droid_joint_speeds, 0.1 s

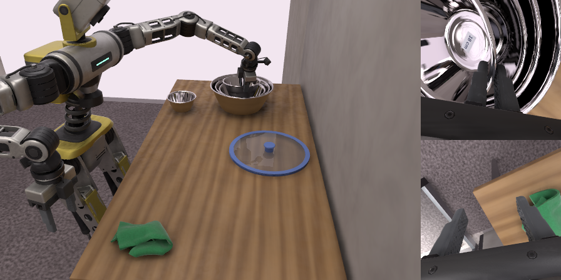R joints 90 113 -96 128 -94 86 -163, 232 -448 157, 0 0 -100, 4 100 0, 64. L joints 100 54 -123 64 -93 83 35, 481 516 133, -15 35 -92, 39 -84 -38, 10. Torso joints 437. Base. Camera 771 -956 767, -25 82 -52, 96 29 0

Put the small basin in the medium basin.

[0.00, -0.01, 0.00, 0.00, 0.00, 0.00, 0.00, 0.42, -0.26, -0.04, 0.05, -0.14, 0.07, -0.26, -0.01, 1.00, 0.000, 0.000, 0.000, 0.00]
